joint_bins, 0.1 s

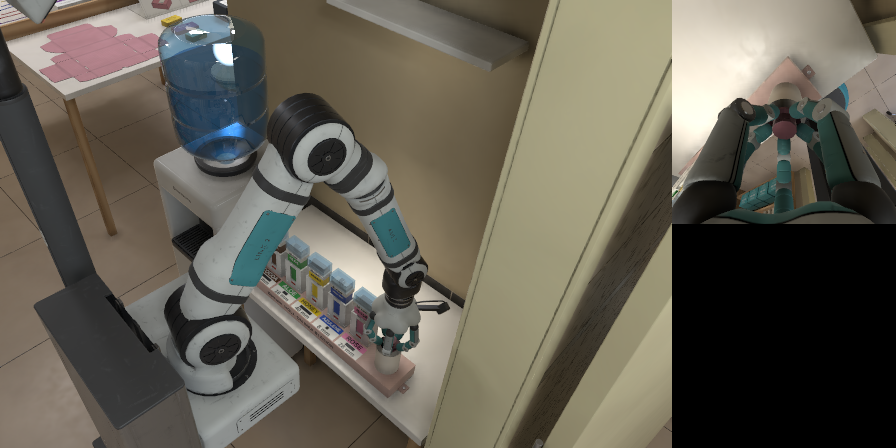R joints 14 25 130 5 25 167, 439 -88 130, 1 3 -100, -100 10 0, 31, tips 0 -23 147, 23 -8 147, 14 17 145, -15 20 146, -22 -7 147. Torso joints 785. Base. Camera -191 -551 1185, 51 53 -68, 74 -68 3

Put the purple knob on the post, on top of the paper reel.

128 128 128 128 128 128 72 128 128 128 128 128 128 129 129 128 129 127 128 128 128 128 128 128 128 128
